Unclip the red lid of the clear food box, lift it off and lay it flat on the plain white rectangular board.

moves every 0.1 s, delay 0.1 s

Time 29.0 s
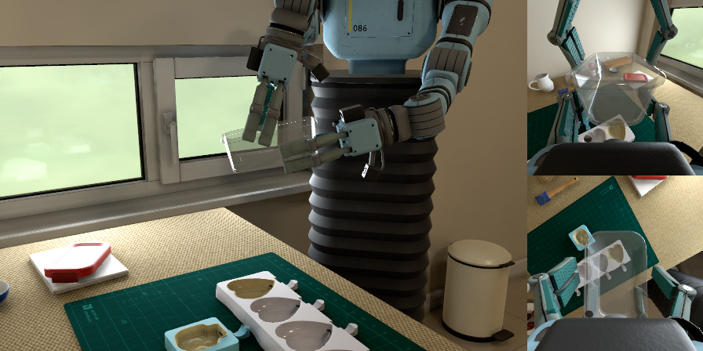C514 R496535457472596500501500600104e517488516 L510543457403526501501500600076e592512508

R500499500500500500460
R500499500500500500490
R500499501500500500490 L500500501
R500500501500500500490
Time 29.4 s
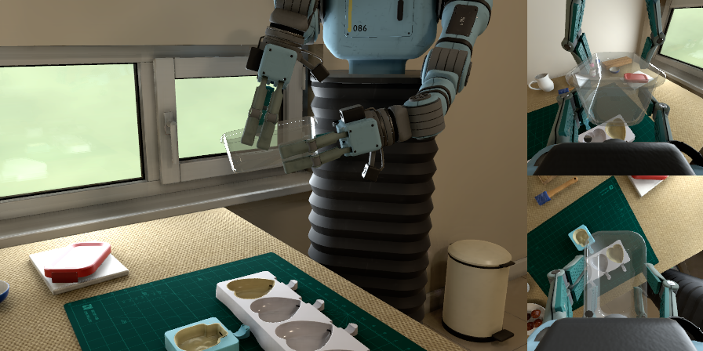C514 R496535457472596501501500600089e517488516 L510543457403526500500500600076e592512508

hold
R500499500
hold
hold
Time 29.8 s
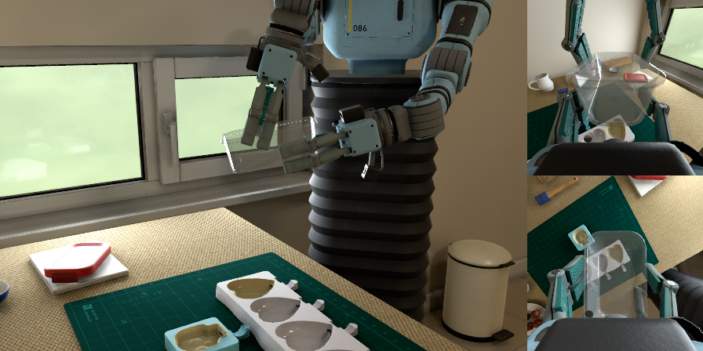C514 R496535457472596501501500600089e517488516 L510543457403526500500500600076e592512508

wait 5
L500500500500500500540
L500500500500500500540
L500500500500500500540
L501499501500500500535
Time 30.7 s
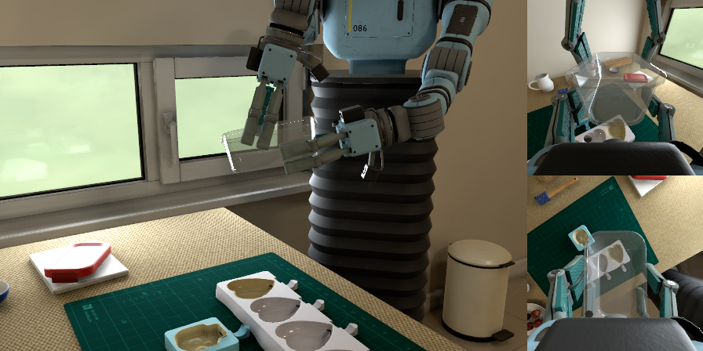C514 R496535457472596501501500600089e517488516 L510543457403526500500500600092e592511508

hold
hold
R494499501
R482499501
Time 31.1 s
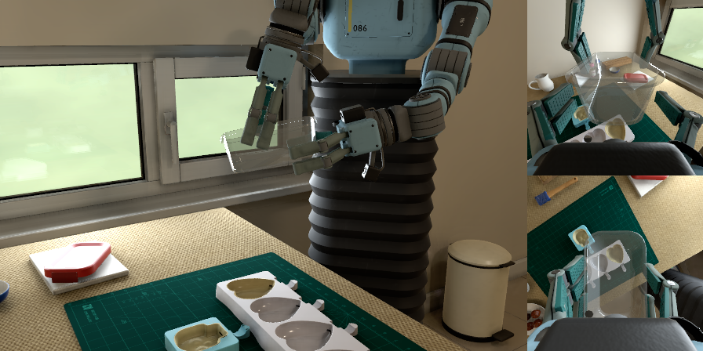C514 R496535457472596501501500600089e517488516 L510543457403526500500500600120e592512508

R466500502500499500500 L499500500
R453502504 L499500500
R452507510499495500500
R460512519499488501500
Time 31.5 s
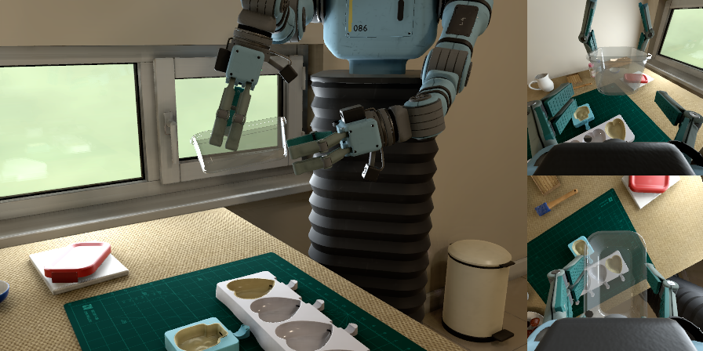C514 R481536458472596501499499600089e510486517 L510543457403525500500500600120e592512508

R473517526500482503500
R485520531501481503500
R494520532501481503500
R499520529501481502500
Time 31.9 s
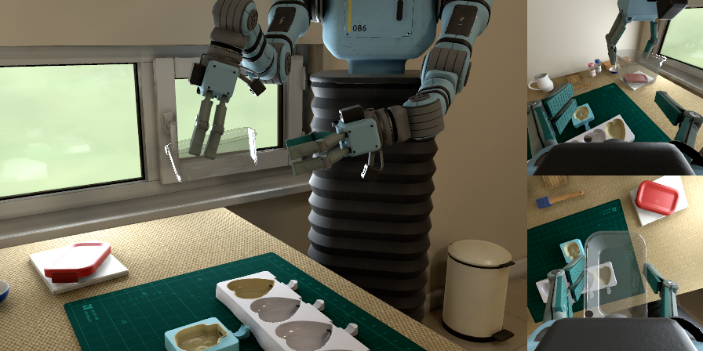C514 R471542469471595490474502596089e503508526 L510543457403526501500500600120e592512508

R500520528502481502500
R500519527501481501500
R500518525501481501500
R500517525501481501500
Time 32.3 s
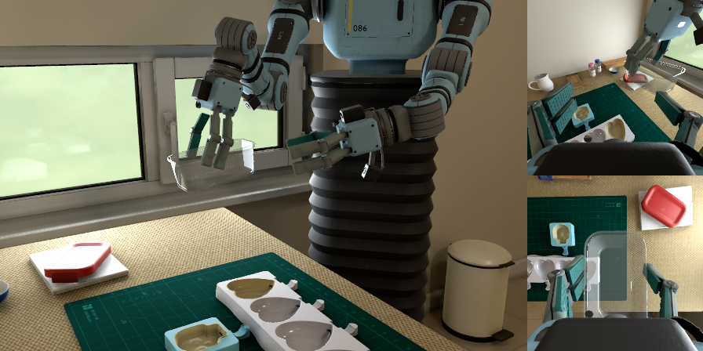C514 R471550480472594482448501585089e501524540 L510543457403525501501500600120e592512508

R500517524500481501500
R499516524500481501500
R498516524500480501500
R498516523500481501500
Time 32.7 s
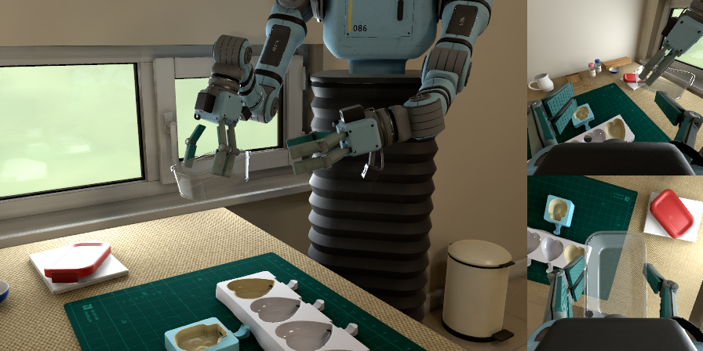C514 R470557490476593474426500567089e497532554 L510543457403525501501500600120e592512508

R497516523499481500500
R497515523499481500500
R497515523499480500500
R497516523499480500500
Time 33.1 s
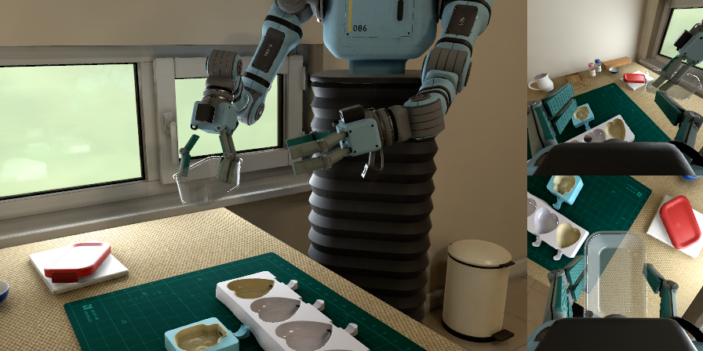C514 R469563500483593466410500544089e488535571 L510543457403526501500500600120e592512508

R496516523499480500500
R497515523499481500500
R497515524499481499500
R497515524499481499500
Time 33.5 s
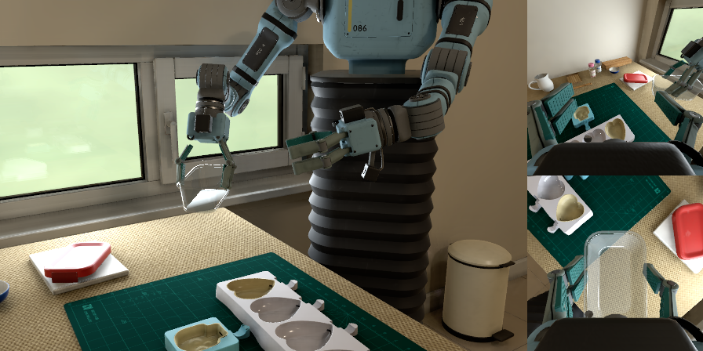C514 R467570509493592461401499517089e478532588 L510543457403526501500500600120e592512508

R497516525499480500500
R497517526498480500500
R498518527498480499500
R499519528499481499500
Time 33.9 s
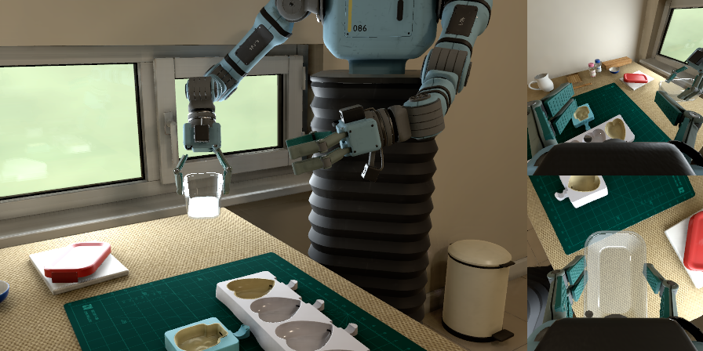C514 R466577520505591458401500488089e470523602 L510543457403526501500500600120e592512508

R500521529499481500500
R501524529499481500500
R502526526500483500500
R503527522500486500500
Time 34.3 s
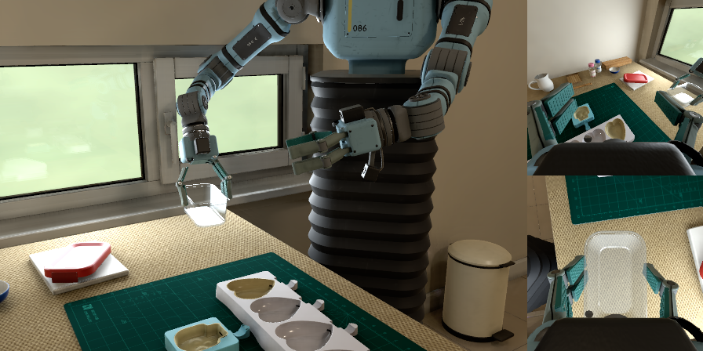C514 R466587531517590459408500461089e467517611 L510543457403526500500500600120e592512508

R502526516500491500500
R501522509500496500500
R501516504501498500500
R501510502
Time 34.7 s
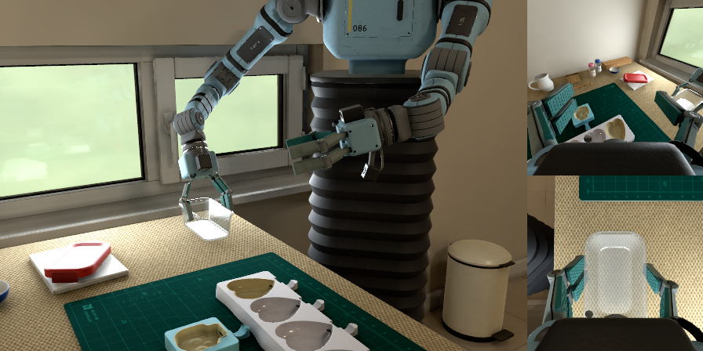C514 R467597537523589461413500450089e471521612 L510543457403526500500500600120e592512508

R501506502
R500502501
hold
hold
R500500500500500500530
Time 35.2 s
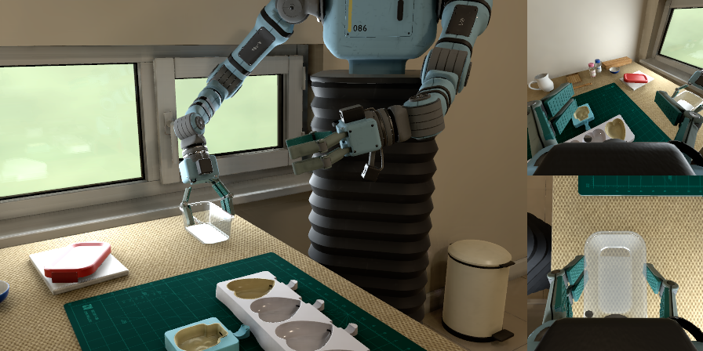C514 R467599538523589461414500450089e473523611 L510543457403526500500500600120e592512508

hold
hold
hold
hold
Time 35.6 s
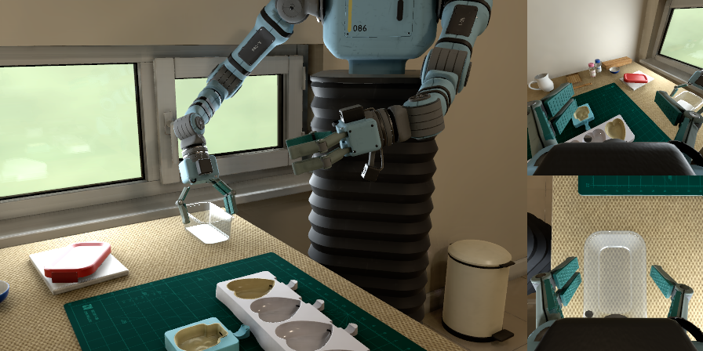C514 R467600538523589461414500450117e473523611 L510543457403526500500500600120e592512508

hold
R500494500
R500485500
R499476500
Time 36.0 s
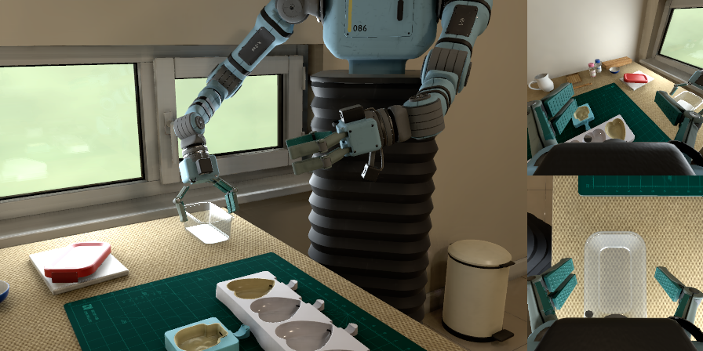C514 R467599538523589461414500450120e473522611 L510543457403526500500500600120e592512508

R500468500500500500500
R500462500
R500461501
R502469500
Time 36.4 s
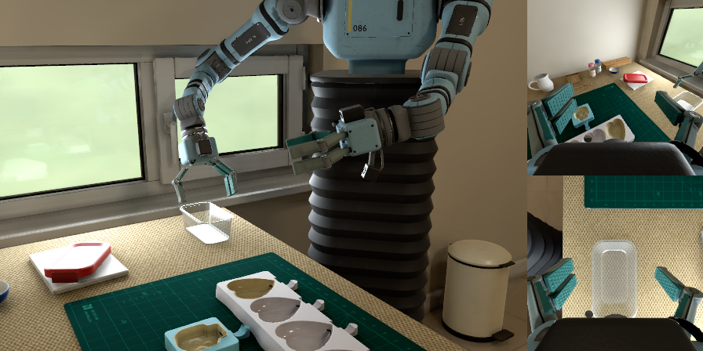C514 R466586538521590461413499450120e464510614 L510543457403525501500500600120e592512508

R502485499
hold
hold
hold
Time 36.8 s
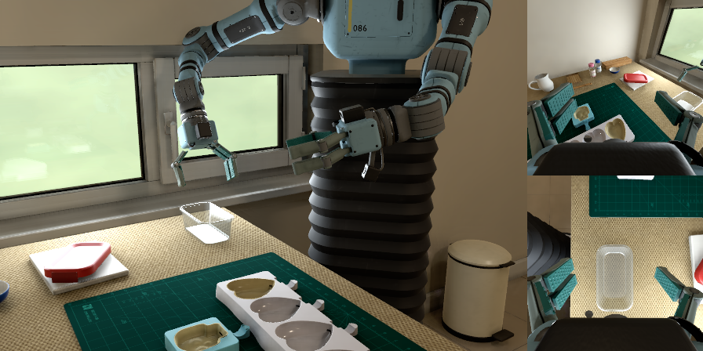C514 R467578537522590461413500450120e457498613 L510543457403525500500500600120e592512508

hold
hold
hold
hold
